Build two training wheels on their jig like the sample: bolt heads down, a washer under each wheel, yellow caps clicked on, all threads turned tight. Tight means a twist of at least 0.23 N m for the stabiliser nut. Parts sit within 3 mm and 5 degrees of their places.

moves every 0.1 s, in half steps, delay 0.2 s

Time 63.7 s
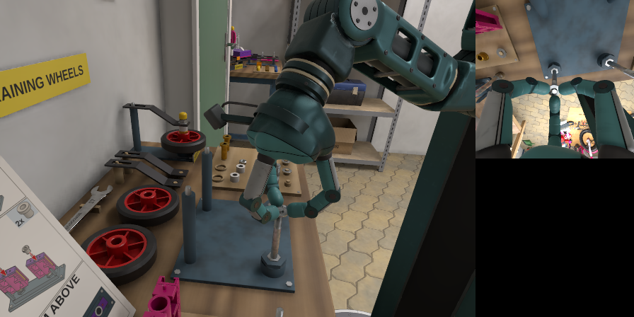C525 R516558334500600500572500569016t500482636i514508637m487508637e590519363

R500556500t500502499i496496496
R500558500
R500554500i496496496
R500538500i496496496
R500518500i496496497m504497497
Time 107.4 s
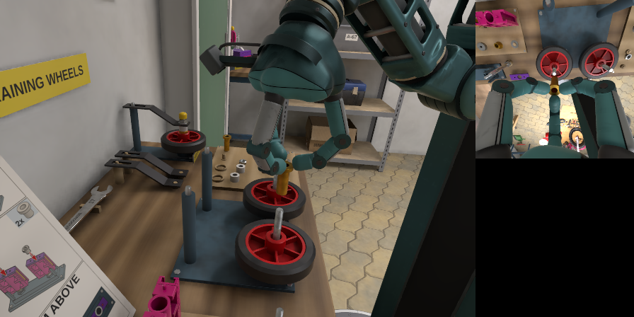C525 R516541334501600500564500577016t500483637i514508637m487507637e581518361

hold
hold
R500510500
R499520498
R500524497
R502522499
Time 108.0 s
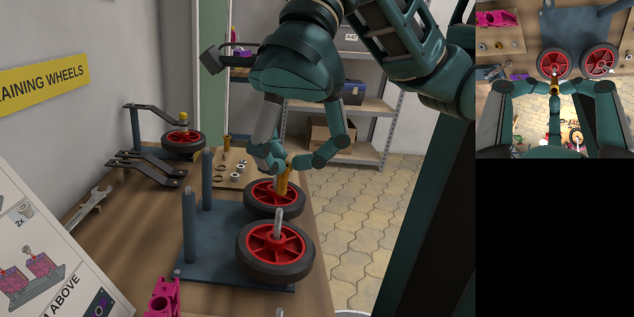C525 R516541334500600500564500577016t500483637i514508637m487507637e582519361

R500518500
R498514501
R500510500
R500510500
hold
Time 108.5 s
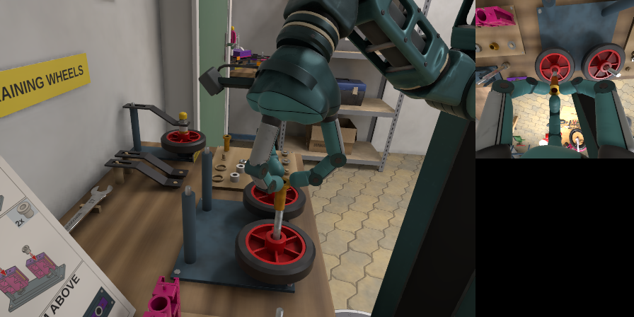C525 R516547334501600500564500577016t500483637i514508637m487507637e584519362

hold
hold
R500522500
R501542502
R501552502
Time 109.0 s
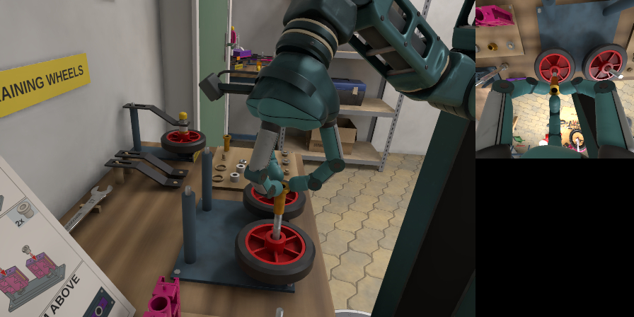C525 R516548334500600500564500577016t500483637i514508637m487507637e585519362

R500548500
R500536500
R500518500
R500506500
Ri491494492m508494494
